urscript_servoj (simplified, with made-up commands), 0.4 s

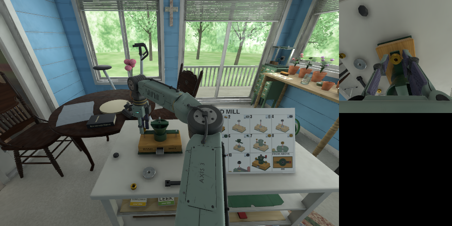R joints 15 109 -93 68 109 -95 149, 803 217 126, 0 0 -100, 100 -10 0, 34. Torso joints 596. Base. Camera 246 11 551, 86 10 -50, 12 -99 0
servoj([0.2559, 1.9054, -1.6171, 1.1885, 1.8992, -1.6539, 2.6059])
rq_move(183)
set_torso([0.596])
set_base([0.000, 0.000, 0.0000])

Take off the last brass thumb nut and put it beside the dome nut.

servoj([0.2566, 1.9045, -1.6161, 1.1898, 1.8984, -1.6537, 2.6054])
rq_move(255)
